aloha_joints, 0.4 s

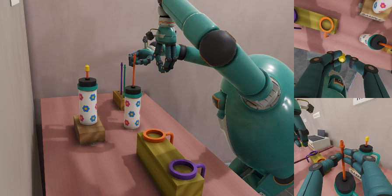R joints 101 60 -59 107 108 -17 77, 538 84 290, 26 96 -11, 96 -26 -2, 2, tips 0 -10 145, 12 9 147, -12 8 146. L joints 142 77 -77 102 -55 109 14, 414 210 306, 1 0 -100, 67 -74 0, 5, tips 0 12 145, 12 -10 146, -12 -10 146. Torso joints 409. Base. Camera 360 1142 527, 11 -93 -34, -99 -13 5
[2.474, 1.353, -1.338, 1.783, -0.967, 1.911, 0.248, 0.04, 0.000, 0.012, 0.145, 0.012, -0.010, 0.146, -0.012, -0.010, 0.146, 1.761, 1.039, -1.024, 1.873, 1.888, -0.293, 1.350, 0.01, 0.000, -0.010, 0.145, 0.012, 0.009, 0.147, -0.012, 0.008, 0.146, 0.409, 0.000, 0.000, 0.000]

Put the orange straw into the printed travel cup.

[2.499, 1.356, -1.372, 1.781, -0.961, 1.899, 0.238, 0.00, 0.000, 0.005, 0.142, 0.012, -0.002, 0.143, -0.012, -0.006, 0.145, 1.623, 1.002, -1.045, 1.889, 1.817, -0.222, 1.280, 0.00, 0.000, -0.002, 0.142, 0.012, 0.003, 0.144, -0.012, 0.003, 0.144, 0.409, 0.000, 0.000, 0.000]
